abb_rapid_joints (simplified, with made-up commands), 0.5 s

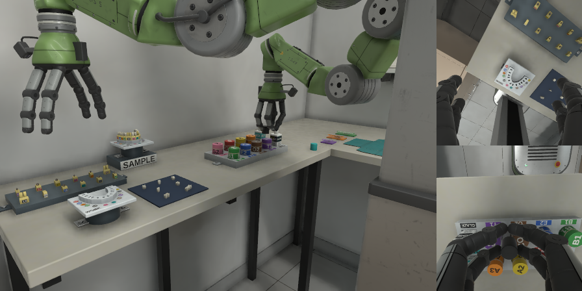R joints 15 -20 39 96 117 153 11, 392 -278 107, 0 1 -100, 0 100 1, 0, tips 18 -9 143, 18 6 142, -18 17 146, -18 -18 146. L joints 26 -34 89 59 115 154 -149, 402 352 208, 0 0 -100, 52 -85 0, 126, tips 18 74 147, 18 -74 147, -18 -74 147, -18 74 147. Torso joints 833. Base. Camera -185 546 304, 68 -68 -26, -71 -71 1
T_ROB_R: MoveAbsJ [15.2,-20.3,38.7,96.3,116.5,153.1,10.9], v10, fine, tool0;
T_ROB_R: g_MoveTo 0.0;
T_ROB_R: Set_thumb [18.5,-9.1,142.9];
T_ROB_R: Set_index [18.4,6.1,141.6];
T_ROB_R: Set_middle [-18.4,17.2,145.8];
T_ROB_R: Set_ring [-18.4,-17.9,145.6];
T_ROB_L: MoveAbsJ [25.7,-34.1,89.4,59.4,115.0,153.9,-149.3], v10, fine, tool0;
T_ROB_L: g_MoveTo 126.1;
T_ROB_L: Set_thumb [18.4,74.0,146.6];
T_ROB_L: Set_index [18.4,-74.1,146.5];
T_ROB_L: Set_middle [-18.4,-74.1,146.5];
T_ROB_L: Set_ring [-18.4,74.1,146.5];
Set_torso [833.5];
Set_base [0.0,0.0,0.0];

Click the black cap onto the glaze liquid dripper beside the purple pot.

T_ROB_R: MoveAbsJ [27.7,-11.8,39.9,85.9,117.6,151.0,-0.1], v200, fine, tool0;
T_ROB_R: g_MoveTo 0.4;
T_ROB_R: Set_thumb [18.5,-8.4,142.3];
T_ROB_R: Set_index [18.4,5.3,141.3];
T_ROB_R: Set_middle [-18.4,4.1,140.9];
T_ROB_R: Set_ring [-18.4,-4.9,140.8];
T_ROB_L: MoveAbsJ [25.8,-34.2,89.5,59.5,115.0,153.9,-149.4], v10, fine, tool0;
Set_base [0.1,0.0,0.0];
